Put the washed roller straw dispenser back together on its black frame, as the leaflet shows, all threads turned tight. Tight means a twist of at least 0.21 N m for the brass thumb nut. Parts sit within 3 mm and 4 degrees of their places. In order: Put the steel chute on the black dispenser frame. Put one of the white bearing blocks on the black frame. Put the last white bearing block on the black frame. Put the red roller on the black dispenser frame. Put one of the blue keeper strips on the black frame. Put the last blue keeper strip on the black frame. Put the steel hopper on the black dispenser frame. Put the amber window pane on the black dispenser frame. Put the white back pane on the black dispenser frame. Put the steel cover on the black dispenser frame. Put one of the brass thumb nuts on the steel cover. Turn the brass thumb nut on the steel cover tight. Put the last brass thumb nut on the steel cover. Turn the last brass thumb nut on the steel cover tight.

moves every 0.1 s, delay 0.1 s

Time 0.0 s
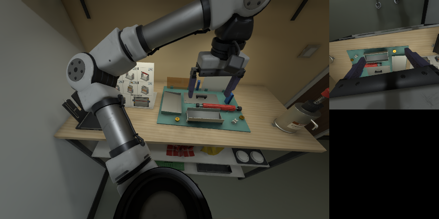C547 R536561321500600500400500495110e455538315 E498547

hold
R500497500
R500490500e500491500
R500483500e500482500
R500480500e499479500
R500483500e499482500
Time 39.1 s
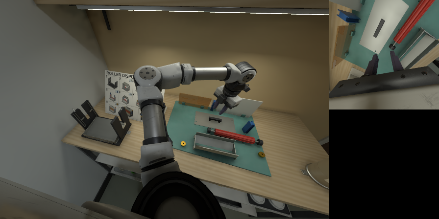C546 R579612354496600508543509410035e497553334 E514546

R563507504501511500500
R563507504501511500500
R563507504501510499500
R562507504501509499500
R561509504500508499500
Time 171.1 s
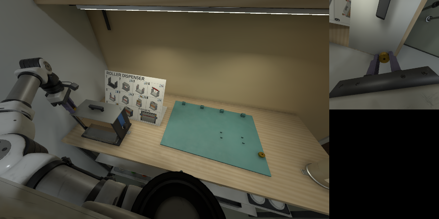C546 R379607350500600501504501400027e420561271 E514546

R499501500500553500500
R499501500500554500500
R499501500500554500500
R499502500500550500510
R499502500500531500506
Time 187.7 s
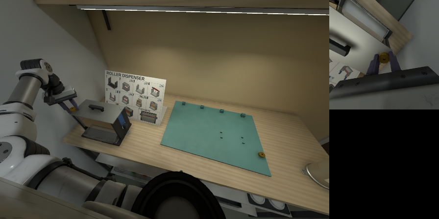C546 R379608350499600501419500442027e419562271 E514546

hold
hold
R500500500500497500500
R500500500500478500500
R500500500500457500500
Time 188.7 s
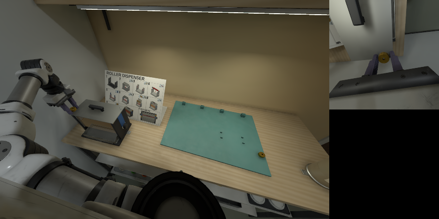C546 R379608350499600500519501402033e420561271 E514546

R500500500500447500500
R500500501500447500500
R500499501500446500500
R500499500500446500500
R500500500500447500500
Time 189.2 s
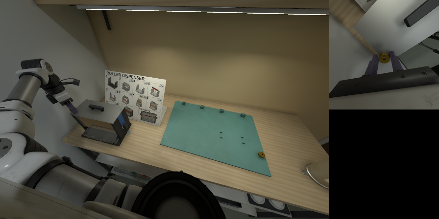C546 R379608350500600500593500464033e420559271 E514546

R500501500500447500500
R500500500500447500500
R500500500500446500500
R500500500500446500500
R500500500500447501500
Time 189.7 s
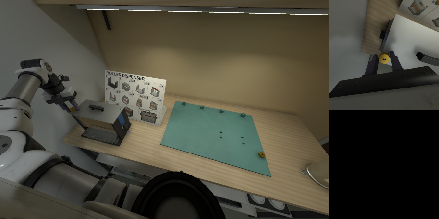C546 R379608350500600500580500559033e420558271 E514546

R500499500500451501467e500499498
R500500500500469500500
hold
R500500500500498500500
hold
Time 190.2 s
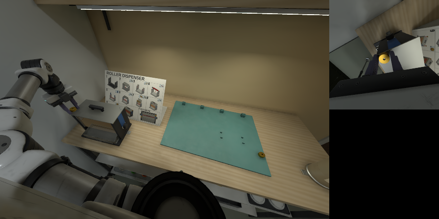C546 R379608350500600500544500590027e420558271 E514546

hold
R500500500500504500500
R500500500500523500500
R500500500500543500500
R500500500500551500500
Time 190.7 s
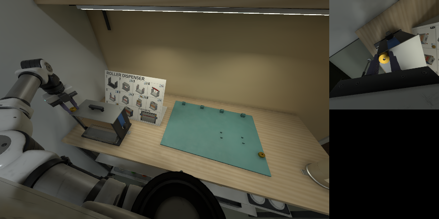C546 R379608350500600500571500570027e420558271 E514546

R500500500500553500500
R500500499500554500500
R500500499500554500500
R500500499500553500500
R500500499500553500500
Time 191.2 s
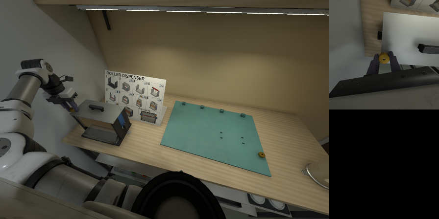C546 R379608350499600500598501478027e420560271 E514546

R500500499500553500500
R500500499500554499500
R500500499500554499500
R499500499500553500500
R499500499500553500500
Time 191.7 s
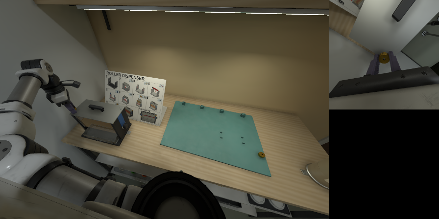C546 R379608350500600501543501410027e419561271 E514546

R499501500500554500500
R499501500500554500500
R499501500500553500500
R499501500500553500500
R499501500500550500500
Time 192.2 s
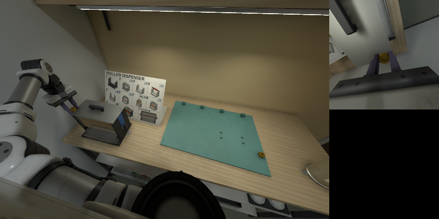C546 R379608350500600501438500421027e419563271 E514546

R499501500500531500500
R499501500500511500500
hold
hold
R499501500500499500510
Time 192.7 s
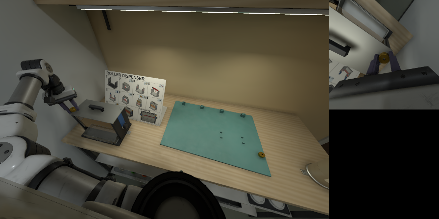C546 R379608350500600500419500442027e419563271 E514546

R499501500500499500506
hold
hold
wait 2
R501500501500496500500
R501500501500478500500
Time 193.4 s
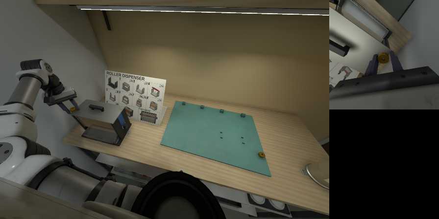C546 R379608350500600501423500436033e419563271 E514546

R500500501500458500500
R500500500500448500500
R500501500500446500500
R500501500500446500500
R500501500500447500500
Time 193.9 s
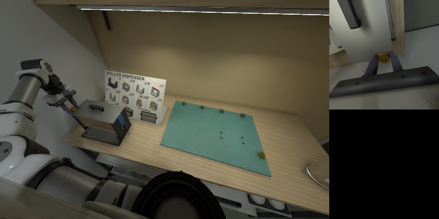C546 R379608350499600501499501400033e419562271 E514546

R500501500500447500500
R500501500500446500500
R500500500500446500500
R500500500500446500500
R500500500500446500500
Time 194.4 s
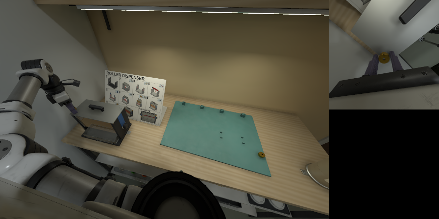C546 R379609350500600500589501454033e420560271 E514546

R500500500500447500500
R500500500500447500500
R500500500500446500500
R500500500500446500500
R500500501500447500500
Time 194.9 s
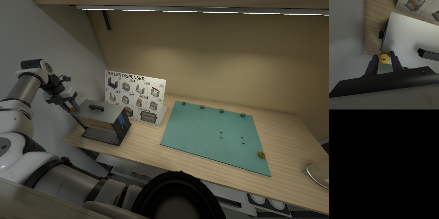C546 R379609350500600500586500551033e420559271 E514546

R500500500500447500500
R500500500500450500467
R500500500500469500500
R500500500500489500500
hold
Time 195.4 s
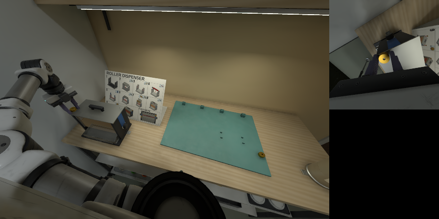C546 R379609350500600501544499590029e420557271 E514546

hold
hold
R500500500500504500500
R500500500500522500500
R500500500500542500500
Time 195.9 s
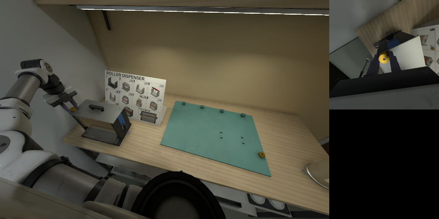C546 R379609350500600500563500577027e420558271 E514546

R500500500500552500500
R500500500500554500500
R500500500500554500500
R500500500500553500500
R500500500500553500500
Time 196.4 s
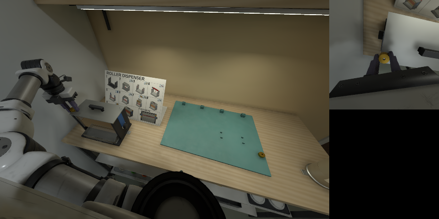C546 R379609350500600500600500498027e420559271 E514546

R500501500500554500500
R500501500500554500500
R500501500500553500500
R500501500500553500500
R500501500500554499500
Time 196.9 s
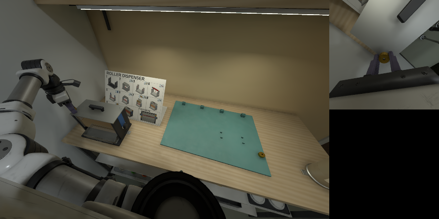C546 R379609350499600500543501410027e420561271 E514546

R500501500500554499500
R500501500500554500500
R500501500500553500500
R500501500500553500500
R500501500500554500500
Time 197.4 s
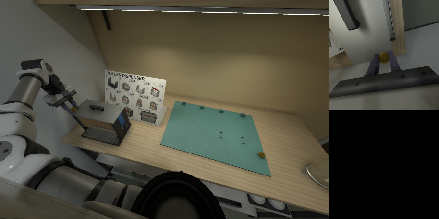C546 R379608350499600500447500415027e419562271 E514546

R500501500500550500500
R500501500500531500500
R500501499500511500500
hold
hold
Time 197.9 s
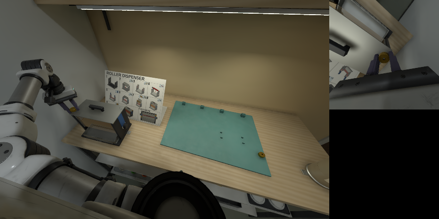C546 R379608350499600501419500442027e419563271 E514546

R500500500
hold
hold
hold
R500500500500500500510
R500500500500500500506
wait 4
R500500500500492500500
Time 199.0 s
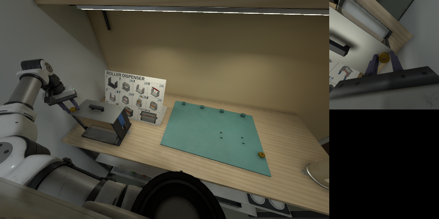C546 R379608350499600501419500442033e419563271 E514546

R500501500500471500500
R500501500500454500500
R500501500500447500500
R500501500500446500500
R499501500500446500500
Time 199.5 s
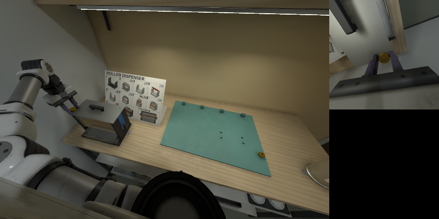C546 R379608350499600501485500401033e419562271 E514546

R499501500500447500500
R500502500500447500500
R501501500500446500500
R500501500500446500500
R499501500500446500500
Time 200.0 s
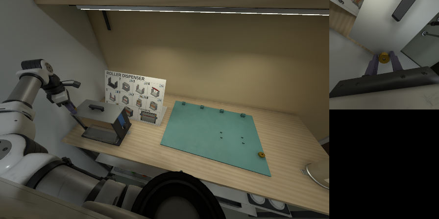C546 R379609350499600500581501442033e420560271 E514546

R499501500500446500500
R500501501500447500500
R500501501500447500500
R500501501500446500500
R500501500500446500500
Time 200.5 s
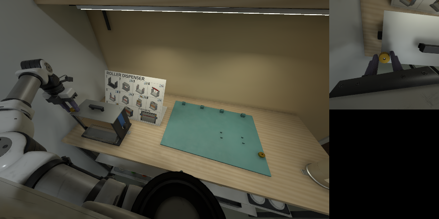C546 R379609350500600500596500529033e420559271 E514546

R500501500500446501500
R500501500500447501500
R500501500500455500467
R500501501500475500500
hold
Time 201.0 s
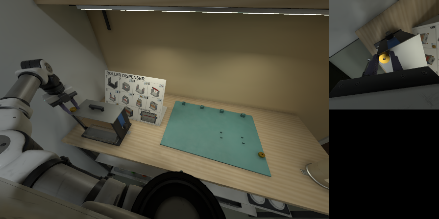C546 R379609350500600500545500590033e421557271 E514546

hold
hold
R500501500
R500501500500509500500
R500501500500529500500
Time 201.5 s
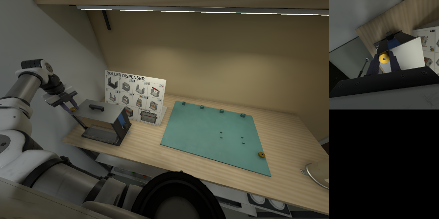C546 R379609350499600500548500588027e420557271 E514546

R500501500500546500500
R500501500500553500500
R500501500500555500500
R500501500500555500500
R500501500500554500500
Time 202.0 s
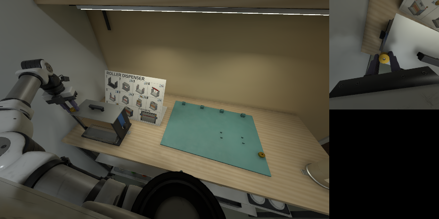C546 R379609350499600501599500513027e420559271 E514546

R500501500500554500500
R500501499500555500500
R500502499500555500500
R500502499499554500500
R499502499499554500500
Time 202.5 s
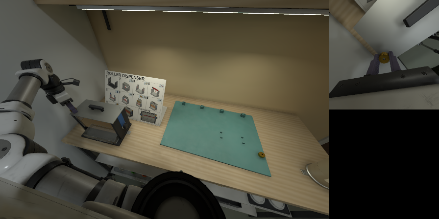C546 R379609350500600501564501423027e420561271 E514546

R499502500500554500500
R499502500500554500500
R499502500500554500500
R499502500500555500500
R499502500500555500500
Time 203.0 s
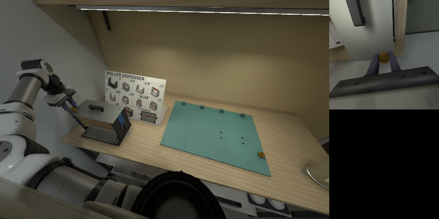C546 R379609350499600501469500405027e419562271 E514546

R499502500500554500500
R499502500500546500500
R499502500500526500500
hold
hold
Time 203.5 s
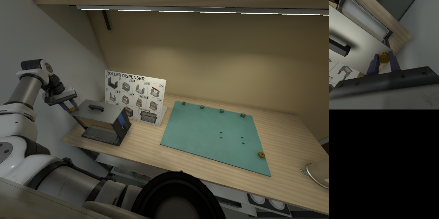C546 R379608350500600500419500441027e419563271 E514546

R500500500500500500500
hold
hold
hold
R500500500500500500510
R500500500500500500507
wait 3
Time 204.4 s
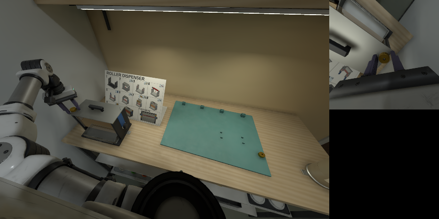C546 R379608350499600500419500441034e419563271 E514546

R500501500500486500500
R499502500500463500500
R499502500500449500500
R500502501500445500500
R500502501500444500500
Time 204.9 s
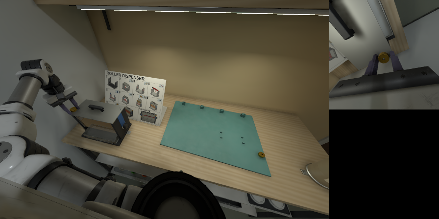C546 R379609350500600501473500404034e419562271 E514546

R500502500500444500500
R500502500500444500500
R500502501500444500500
R499502500500444500500
R500502501500444500467
